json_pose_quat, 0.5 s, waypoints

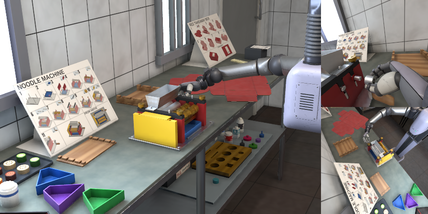R 643 -195 83, 2 87 -50, 100 0 3, 16, tips 14 26 105, 20 55 105, 5 53 106, -8 36 47. Base. Camera -230 1378 714, 49 -80 -35, -86 -51 -3
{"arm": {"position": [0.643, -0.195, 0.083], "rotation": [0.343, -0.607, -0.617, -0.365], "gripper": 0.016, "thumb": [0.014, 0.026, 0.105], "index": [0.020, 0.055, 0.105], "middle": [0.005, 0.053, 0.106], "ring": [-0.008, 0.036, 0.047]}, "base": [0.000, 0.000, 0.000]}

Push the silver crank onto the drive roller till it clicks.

{"arm": {"position": [0.642, -0.182, 0.084], "rotation": [0.319, -0.586, -0.634, -0.392], "gripper": 0.001, "thumb": [0.015, 0.041, 0.100], "index": [0.019, 0.047, 0.103], "middle": [0.005, 0.045, 0.102]}, "base": [0.000, -0.001, 0.000]}
